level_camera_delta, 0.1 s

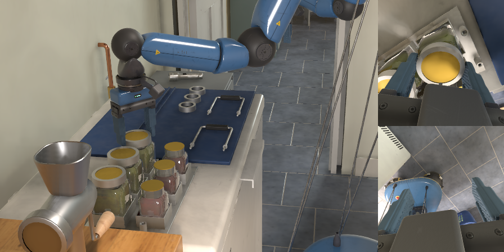R 319 592 2131, 0 100 0, 62 0 79, 94. L -154 564 1266, 0 100 0, 82 0 58, 71. Base. Camera 677, -2 40 92, 100 5 0

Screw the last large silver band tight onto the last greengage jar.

R500500500 L501500499500529500488 B500500500
